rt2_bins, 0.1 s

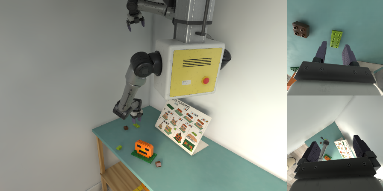R 548 118 806, 45 -27 -85, -2 -95 30, 94. L 445 143 55, 0 0 -100, 35 -94 0, 46. Base. Camera -818 513 947, 85 -29 -44, -31 -95 2

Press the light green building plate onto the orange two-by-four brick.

0 128 128 128 128 128 128 0 128 128 120 128 128 130 131 128 128 128
